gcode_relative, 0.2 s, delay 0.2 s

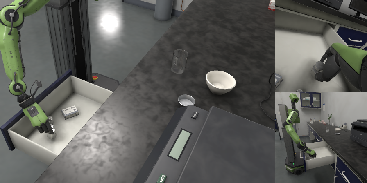R 238 -633 56, 16 21 -96, 86 -50 4, 26, tips 14 18 125, 15 76 125, 6 44 74, -10 40 66. Camera 867 -1163 981, -29 69 -67, 90 44 7

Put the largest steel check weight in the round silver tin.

G91 G1 X0.0 Y-0.1 Z-0.3 A0.0 B0.0 C0.0 S15.6
M100 (thumb) 0.1 2.8 0.0
M100 (index) 0.1 -3.1 0.0
